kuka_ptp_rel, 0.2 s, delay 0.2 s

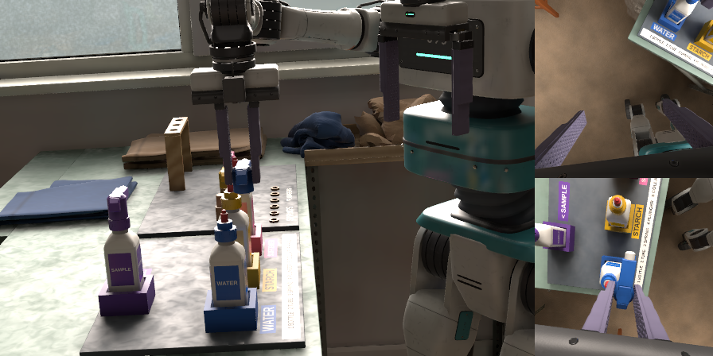R joints 100 4 -85 56 96 -100 -1, 548 -18 248, -1 0 -100, -81 59 0, 30. L joints 135 45 -106 113 -55 95 -116, 361 188 333, 0 0 -100, 0 -100 0, 128. Torso joints 392. Base. Camera 1236 1092 610, -53 -80 -27, -82 57 -6

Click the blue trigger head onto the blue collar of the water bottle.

R: PTP_REL {A1 0.05, A2 -0.57, A3 -0.07, A4 -0.95, A5 -0.02, A6 -0.22, A7 -0.32}
R: GRIP(20.0)
L: PTP_REL {A1 -0.01, A2 0.09, A3 -0.01, A4 0.02, A5 -0.03, A6 0.01, A7 -0.06}
